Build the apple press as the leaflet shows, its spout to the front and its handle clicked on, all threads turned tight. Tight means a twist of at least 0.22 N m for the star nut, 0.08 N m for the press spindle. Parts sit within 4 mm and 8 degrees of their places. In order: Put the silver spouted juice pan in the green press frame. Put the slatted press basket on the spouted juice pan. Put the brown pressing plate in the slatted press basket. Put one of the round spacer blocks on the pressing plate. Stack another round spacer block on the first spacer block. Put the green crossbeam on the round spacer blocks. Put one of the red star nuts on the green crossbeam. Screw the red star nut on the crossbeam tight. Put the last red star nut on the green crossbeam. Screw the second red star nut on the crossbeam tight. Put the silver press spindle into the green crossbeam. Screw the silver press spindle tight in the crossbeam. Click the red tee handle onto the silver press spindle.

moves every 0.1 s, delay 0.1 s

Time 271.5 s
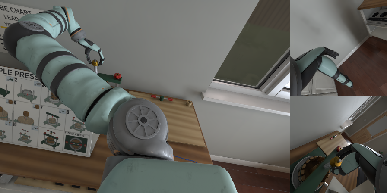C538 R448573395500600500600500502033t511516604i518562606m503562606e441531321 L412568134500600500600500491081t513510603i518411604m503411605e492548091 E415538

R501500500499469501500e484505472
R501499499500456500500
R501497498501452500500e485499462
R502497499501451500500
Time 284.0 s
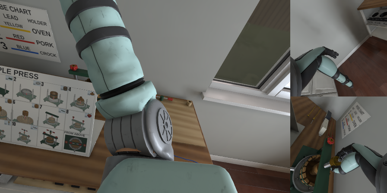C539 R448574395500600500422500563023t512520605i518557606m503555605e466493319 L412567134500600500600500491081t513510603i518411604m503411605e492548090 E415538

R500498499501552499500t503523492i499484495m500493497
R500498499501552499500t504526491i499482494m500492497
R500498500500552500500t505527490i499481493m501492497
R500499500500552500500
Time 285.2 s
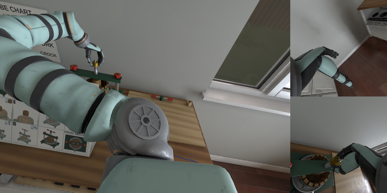C538 R448574394500600500575500566022t511522604i517557605m503555605e434530305 L412568134500600500600500491081t513510603i518411604m503411605e492548091 E415538

R500498501500513500500
hold
R500498501500501500500
hold
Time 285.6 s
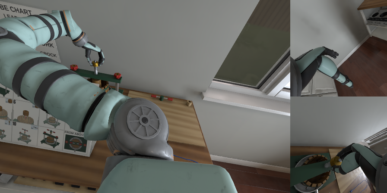C538 R448574394500600500584500554022t511522604i517557605m503555605e434531307 L412568134500600500600500491081t513510603i518411604m503411605e492548091 E415538

Rt507526490
hold
hold
hold
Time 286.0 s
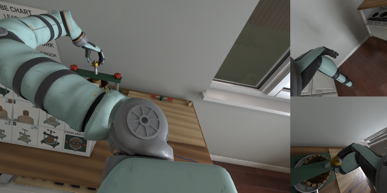C538 R448574394500600500584500554022t512522604i517557605m503555605e434531307 L412568134500600500600500492081t513510603i518411604m503411605e492548091 E415538

hold
hold
R500498501500505500500
R500498501500510500500
R500498501500511500500
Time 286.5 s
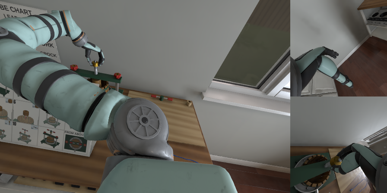C538 R448574394500600500586500551022t512522604i517558605m503555605e434532308 L412568134500600500600500491081t513510603i518411604m503411605e492548091 E415538

R500498501500510500500
R500498501500506500500
hold
hold
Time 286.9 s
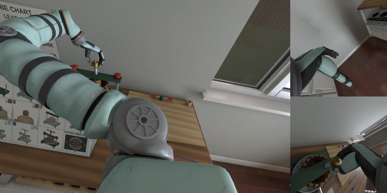C538 R448574394500600500592500539022t512522604i517558605m503555605e435532310 L412568134500600500600500491081t513510603i518411604m503411605e492548091 E415538

hold
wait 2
R501497501500507500500
R501497501500515500500e507496513
R500498502500517500500
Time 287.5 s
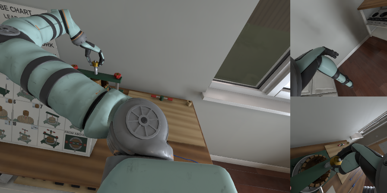C538 R448574394500600500596499529022t511522604i517558605m503555605e437531313 L412568134500600500600500491081t513510603i518411604m503411605e492548091 E415538

R500498501500517501500
R501498501500517501500
R501498501500516500500
R501497501500510500500
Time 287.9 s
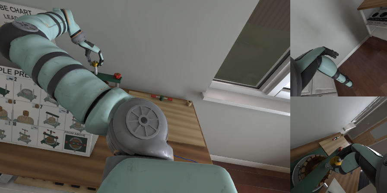C538 R448574394500600500600500507021t510522604i517557605m503555605e439531318 L412568134500600500600500491081t513510603i518411604m503411605e492548091 E415538

hold
Rt510526490m500490496
hold
hold
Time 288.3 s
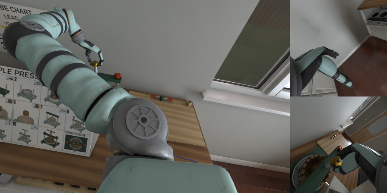C538 R448574394500600500600500501021t510522604i517557605m503555605e441531321 L412568134500600500600500491081t513510603i518411604m503411605e492548091 E415538

hold
hold
hold
R501497501500505500500
R501497501500509500500
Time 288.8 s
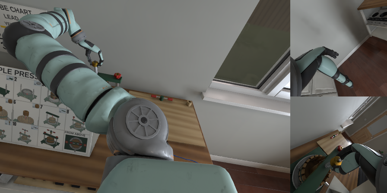C538 R448574394500600500600500498021t510522604i517557605m503555605e441531322 L412568134500600500600500491081t513510603i518411604m503411605e492548091 E415538

R501497501500510500500
R501497501500510500500
R501497501500507500500
Rt512526490
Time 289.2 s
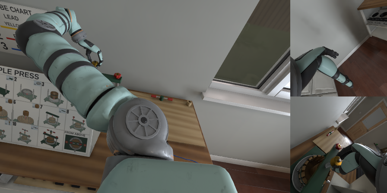C538 R448574394501600500599500485021t509523604i517557605m503555605e444530326 L412568134500600500600500491081t513510603i518411604m503411605e492548091 E415538

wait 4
Rt514526490
hold
hold
R501498500500507501500
R501498500500513501500
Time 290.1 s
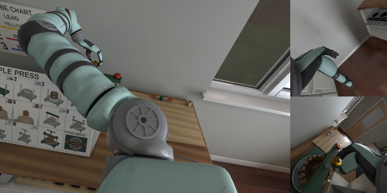C538 R448574394500600500599500484021t509523604i518558606m503555605e444530326 L412568134500600500600500492081t513510603i518411604m503411605e492548091 E415538

R501497501499510500500
hold
hold
hold
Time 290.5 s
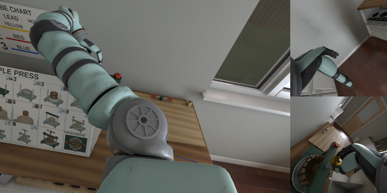C538 R448574395500600500596500473022t511522604i518557606m502556605e447530330 L412568134500600500600500491081t513510603i518411604m503411605e492548091 E415538

hold
Rt513526490i499480493
hold
hold
R501499500500500500500
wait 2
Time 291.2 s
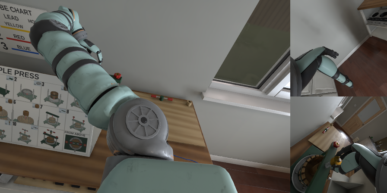C538 R448574395500600500597500474021t512523604i520557606m503556605e447530330 L412568134500600500600500491081t513510603i518411604m503411605e492548091 E415538

hold
Rt508516495i498488496m500494498
Rt501503500i500498500m500499500
Rt500499500i500501500m500501500
Rt500498500i500501500m500501500
Rt501498500i500502500m500502500
Rt501498500i500502500m500502500
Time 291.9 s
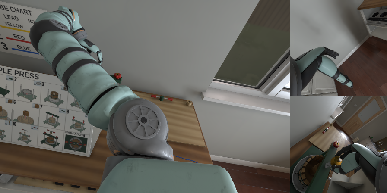C538 R448574395500600500596500474027t512520604i520560606m502559606e447530330 L412568134500600500600500491081t513510603i518411604m503411605e492548091 E415538

Rt501493500i499507500m501507500
Rm501507499
Rt500495500i498503499m501505499
hold
hold
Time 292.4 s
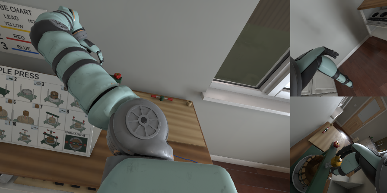C538 R448574395500600500596500473038t512514604i518565605m503565605e447530330 L412568134500600500600500491081t513510603i518411604m503411605e492548091 E415538

hold
R502486499500495500500
R503473500500490501500t500498500i500502500m500502500
R508471501500486501500
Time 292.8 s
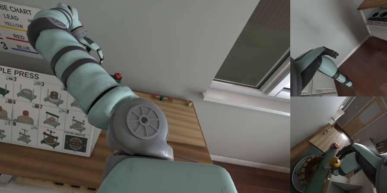C539 R448570394500600499598500479038t512514605i518565605m503565605e447529329 L412568134500600500600500491081t513510603i518411604m503411605e492548090 E415538

R515476504500484500500
R526486508500483500500e493496488
R534496512500482500500e493501489
R538500514501482500500e493505492
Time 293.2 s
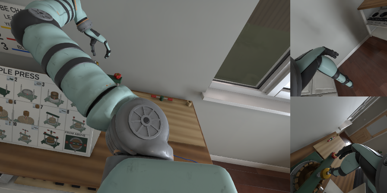C538 R458562398499600499600501507042t512512605i518566605m503567605e444525323 L412568134500600500600500491081t513510603i518411604m503411605e492548091 E415538

R539502513501482499500e495505496
R540502513501482499500
R541505512501483499500
R543509511500483500500
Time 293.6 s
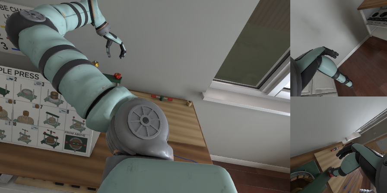C538 R476564404499600500594501534042t512512605i518566605m503567605e443526323 L412568134500600500600500491081t513510603i518411604m503411605e492548091 E415538

R544513511500482500500
R543516509501482500500e506499508
R541519507501482500500e509494509
R540520506501483500500e513491512
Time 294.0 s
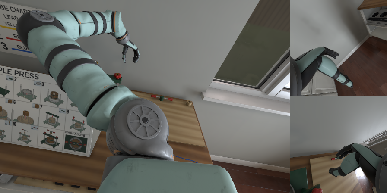C538 R494571408499600499581501559042t512512605i518566605m503567605e447525327 L412568134500600500600500491081t513510603i518411604m503411605e492548091 E415538

R539521505500483500500
R539523504500482500500
R540526504501482500500
R540528504501483500500
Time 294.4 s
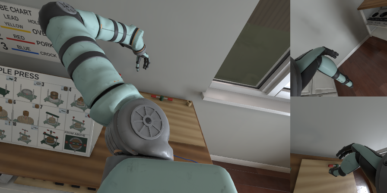C538 R511582411500600499562501578042t512512605i518566605m503567605e457519335 L412568134500600500600500491081t513510603i518411604m503411605e492548091 E415538

R541530503500483500500
R542531502500482501500
R542532502501482501500
R542532502501483500500
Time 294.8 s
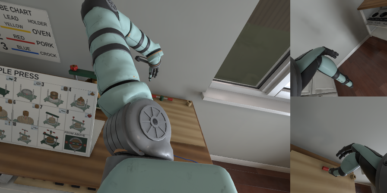C538 R529596412500600499539501592042t512512605i518566605m503567605e478515346 L412568134500600500600500491081t513510603i518411604m503411605e492548091 E415538

R541532502501483500500
R540533503501482501500
R537532503501483501500
R525530501501490501500
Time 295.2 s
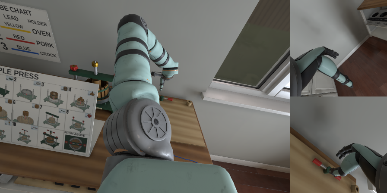C538 R547610413501600499513501599042t512512605i518566605m503567605e499524355 L411568134500600500600500491081t513510603i518411604m503411605e492548090 E415538

R511525500501496501500
R504514500
hold
hold
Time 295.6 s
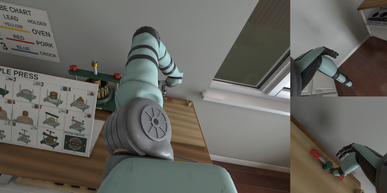C538 R549618413500600499509501600042t512512605i518566605m503567605e505528356 L411568134500600500600500491081t513510603i518411604m503411605e491548090 E415538

hold
hold
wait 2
R500510499
R500520498
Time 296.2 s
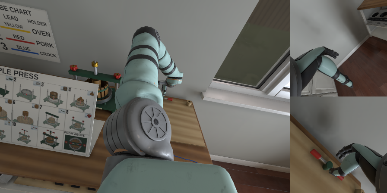C538 R549619413500600500510500600042t512512605i518566605m503567605e506529356 L411568134500600500600500491081t513510603i518411604m503411605e491548091 E415538

R500521499
R501518500
R501510499
hold
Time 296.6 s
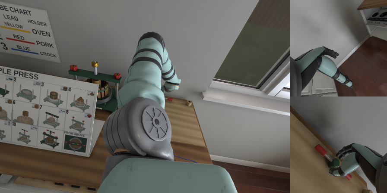C539 R549628412500600499510501600042t512512605i518566605m503567605e511532357 L411568134500600500600500491081t513510603i518411604m503411605e491548090 E415538

hold
hold
Rt500506500i500495500m500496500
hold
Rm500496500
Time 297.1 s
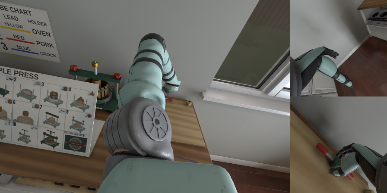C538 R549628412500600500510500600038t512514605i518564605m503565605e511532357 L411568134500600500600500491081t513510603i518411604m503411605e491548091 E415538

Rt500505500i500496500m500496500
Rt500504500i500496500m500496500
Rt500504500i500496500m500496500
Rt500504500i500496500m500496500
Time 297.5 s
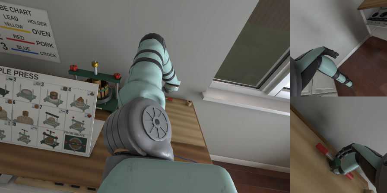C538 R549628412500600500510500600029t513519605i518560605m503561605e511532357 L411568134500600500600500491081t513510603i518411604m503411605e491548090 E415538

Rt500505500i500496500m500496500
Rt500500499m500496501
Ri500501500m500496500
Rt500499500m500495500
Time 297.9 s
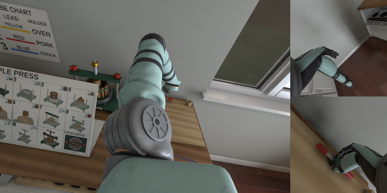C538 R549628413500600500510500600022t513521605i518556605m503556605e511532357 L411568134500600500600500491081t513510603i518411604m503411605e491548091 E415538

Rm500497500
Rt501505499i500496499m500499499
Rt501510498i499494499m500498499
Rt501508498m500499499
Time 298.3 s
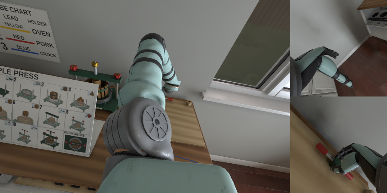C538 R549628413500600500510500600023t513520605i518557605m503554606e511532357 L411568134500600500600500491081t513510603i518411604m503411605e491548090 E415538

Rm500497499
Rt500508498i500495499m500496499
Rt500510498i500494499
hold
